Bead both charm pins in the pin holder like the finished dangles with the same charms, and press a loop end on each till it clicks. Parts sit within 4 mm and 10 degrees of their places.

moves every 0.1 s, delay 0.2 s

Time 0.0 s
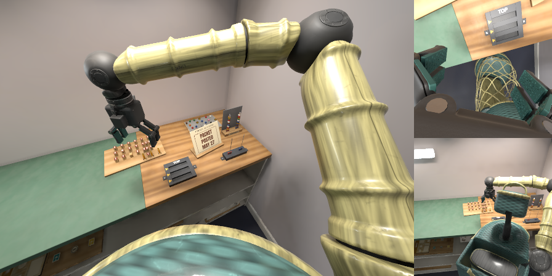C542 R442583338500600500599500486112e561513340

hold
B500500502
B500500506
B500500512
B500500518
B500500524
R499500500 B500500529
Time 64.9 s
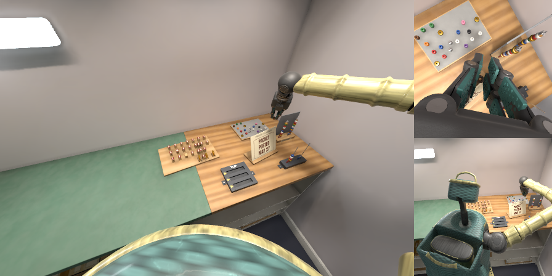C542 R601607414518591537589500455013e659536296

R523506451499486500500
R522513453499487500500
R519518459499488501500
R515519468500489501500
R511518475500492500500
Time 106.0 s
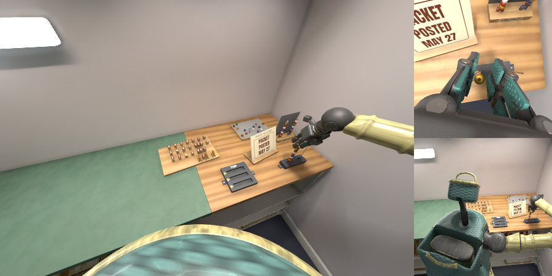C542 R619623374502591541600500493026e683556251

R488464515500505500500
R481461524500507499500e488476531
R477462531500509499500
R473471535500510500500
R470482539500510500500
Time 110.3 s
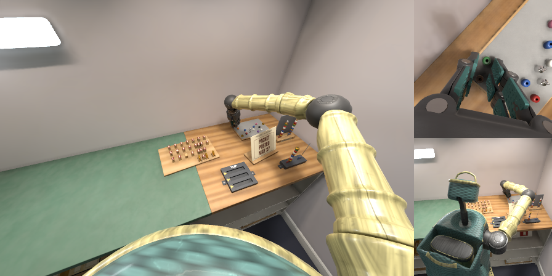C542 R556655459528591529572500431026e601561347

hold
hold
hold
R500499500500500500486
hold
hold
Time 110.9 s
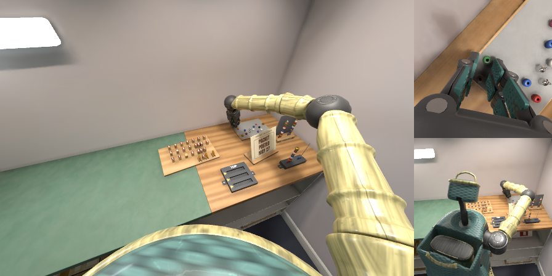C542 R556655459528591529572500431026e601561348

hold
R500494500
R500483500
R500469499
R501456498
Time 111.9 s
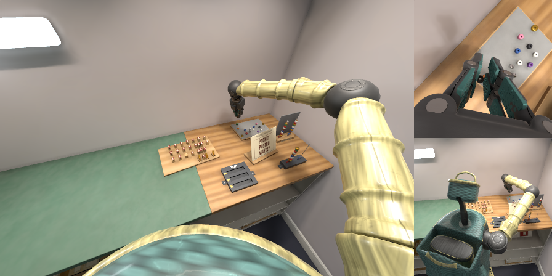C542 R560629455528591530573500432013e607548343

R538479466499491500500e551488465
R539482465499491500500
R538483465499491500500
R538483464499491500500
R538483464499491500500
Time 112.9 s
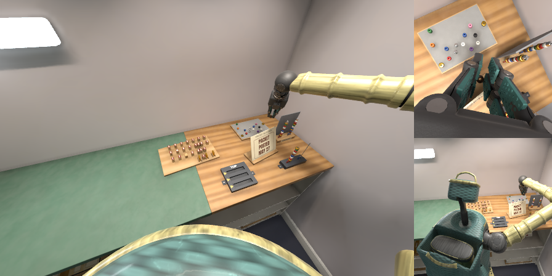C542 R599606419516591538591500460013e654534302

R539487464500491500500e532512449
R539494464499491500500e529516451
R538505464499491500500
R537517466499491500500
R534526469499491500500
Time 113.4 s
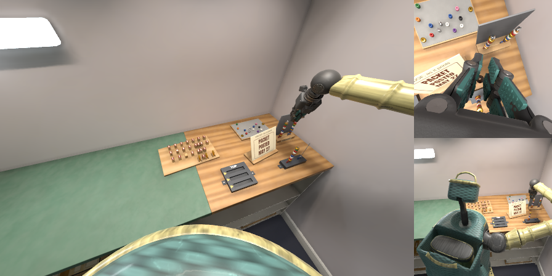C542 R620601399510591540597500476013e672540275

R529528473500492500500
R523524477500493500500
R517517482500495500500
R512513488499497500500
R506508493499498500500
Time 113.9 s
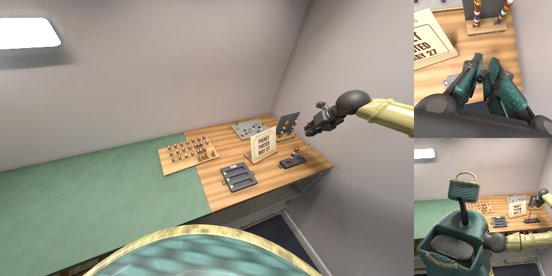C542 R635612385504591541599501490013e682553252

hold
hold
R499498500
hold
hold
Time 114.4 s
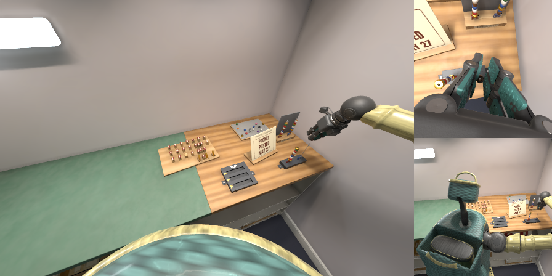C542 R639616382502591540600501493013e683556248

hold
R498500500
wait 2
R499499500
hold
R499500500
R499505499
R499509497
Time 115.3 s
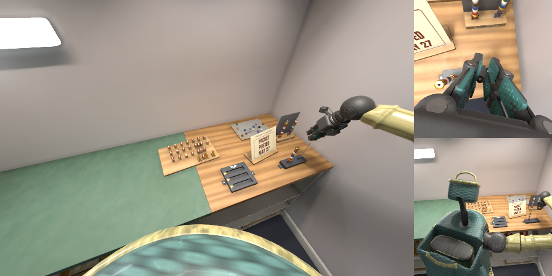C542 R638616382502591540600501493013e683556248

R499510497
R500508498
R500507499
R499508500
R499516500
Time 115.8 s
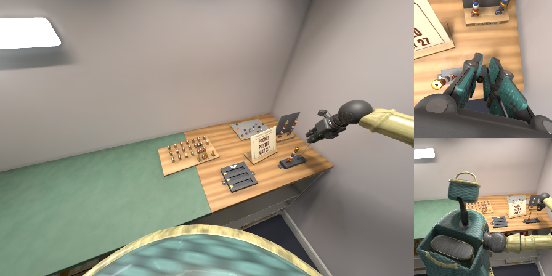C542 R638620381502591540600501493013e683557247

R499524500
R499529499
R499532499
R499532499e500511505
R500529500e500509504
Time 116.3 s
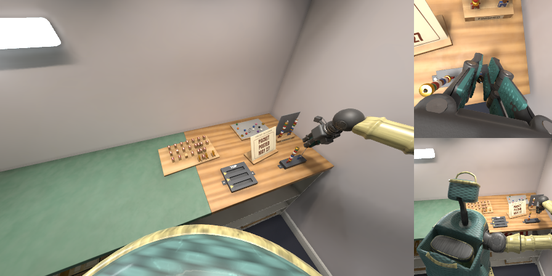C542 R638630381502591540600501493013e684559248

R500523500
R499515500
R498506500
R499502499
hold
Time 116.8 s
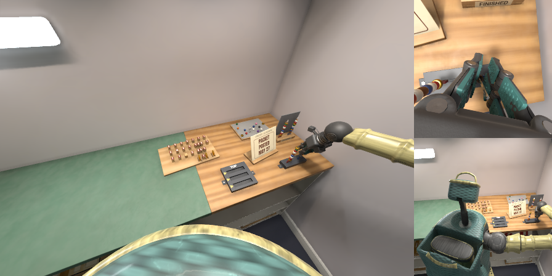C542 R638644381502591540600501493013e683562251

hold
hold
R499499500500500499511
hold
R499499500500500500500
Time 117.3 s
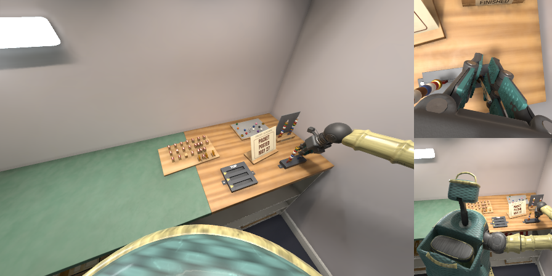C542 R638645381502591540600501493013e683562251

hold
R500498500
R500489500
R499476500
R499462500
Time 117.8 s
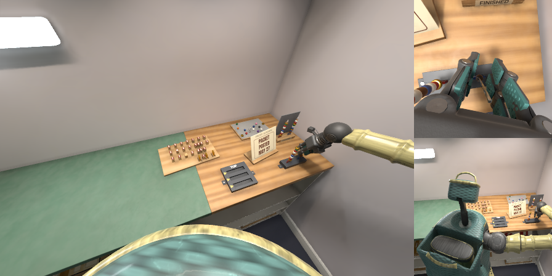C542 R638644381503591540600500493025e683562251

R499452500
R498449501
R496451504
R489458511500499500500e496487511
R481464519500498500500e493485522
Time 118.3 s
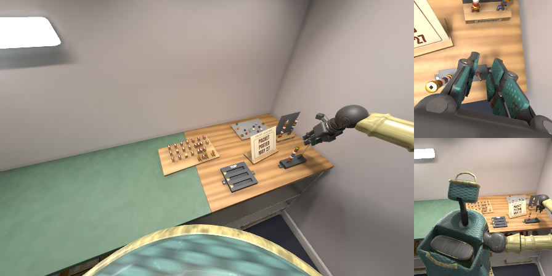C542 R638622381503591541600500493025e684558248

R473469526500497500500
R468469531500496500500
R465473533500495500500
R463480535500496500500
R462492537500496500500
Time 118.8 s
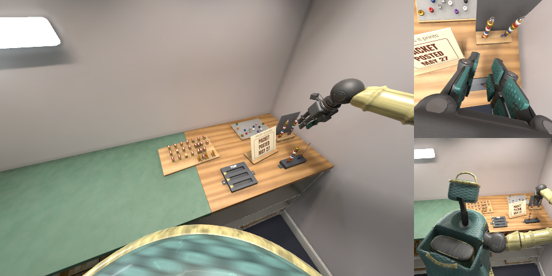C542 R626603393500591541600501498025e679548260

R461503538501496499500
R462511537501496500500e478496544
R462516536501496500500
R462518536501496500500
R462517536501496500500
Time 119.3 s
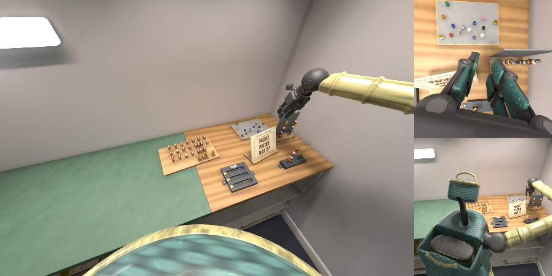C542 R606603414497592540600500506025e667540284

R462516537501496500500
R463517536501496500500
R463519536501496500500
R464522535501496500500
R468530531501496500500
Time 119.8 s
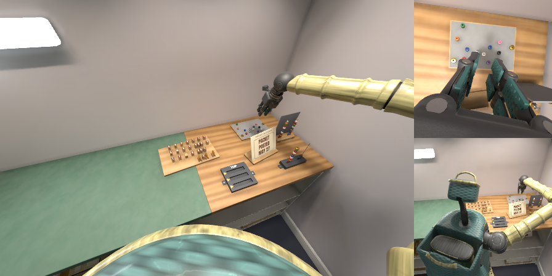C542 R586613433494592540599500513025e652540307

R473538526501497500500
R483545517
R491549509
R497545503
R500536500e500522505
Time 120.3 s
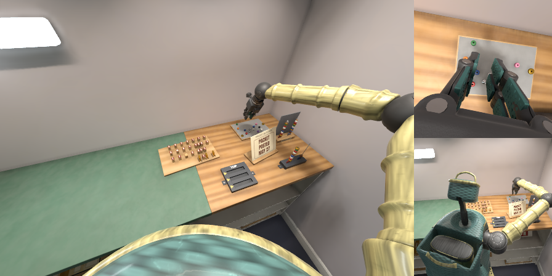C542 R572629447493592540598500518025e638548324

R501526499e501515502
R501518499e500510502
R500508500e500505501
Re500501500
hold
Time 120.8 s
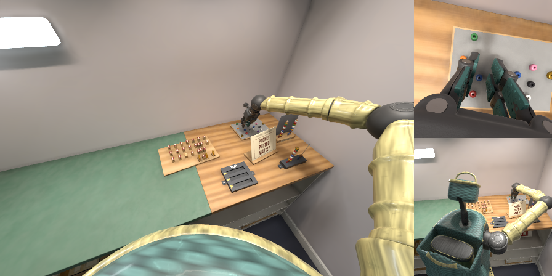C542 R571647448492591540598500518025e636557327

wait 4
R501500499
hold
R500500500
hold
hold
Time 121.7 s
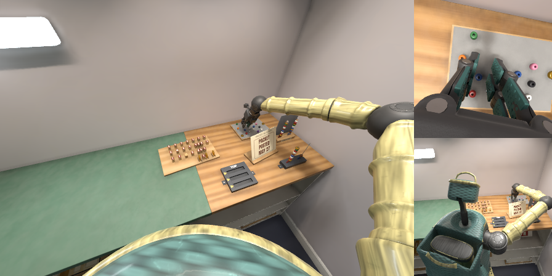C542 R571647448492591540598500518025e636557327

R499509500
R499518499
R499519499
R500512500
R499505500
hold
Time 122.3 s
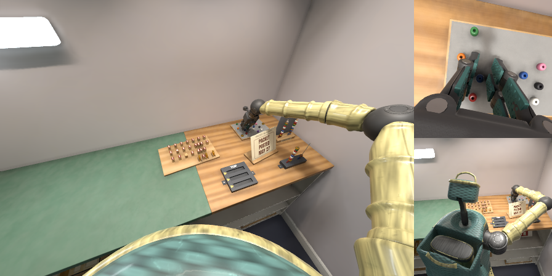C542 R571652447492591540598500518025e635560328

R499500500
hold
R500500500500499500488
hold
hold
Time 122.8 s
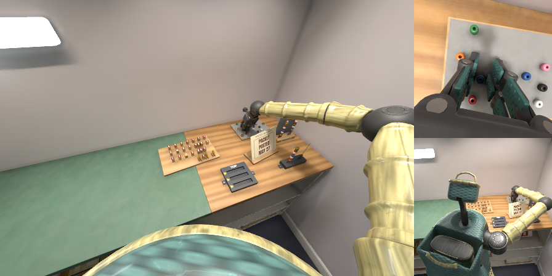C542 R571655448492591540598500518025e635561329

hold
R499498499
R499489499
R500477500
R500462500
R500452500
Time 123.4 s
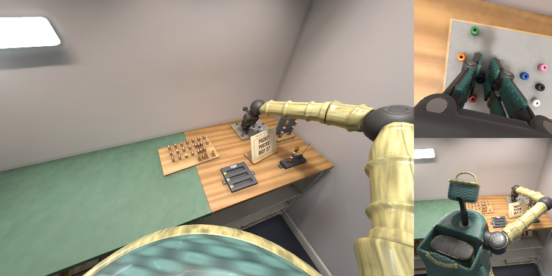C542 R571652447492591540598500519015e635560328

R502447498
R506447494499501500500
R513451487499502500500
R521457480500502500500
R529467472500503500500
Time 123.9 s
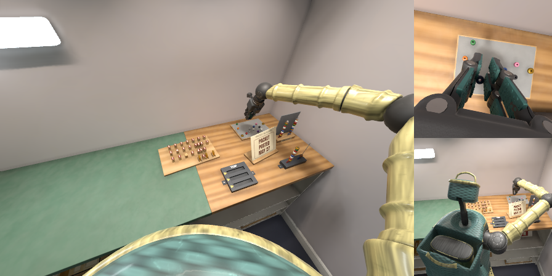C542 R573626446492591540598500518015e638548324

R535474467500504500500e533492464
R537480465499504500500e533495462
R538483464499504500500
R537485464499504500500
R537484464499504500500
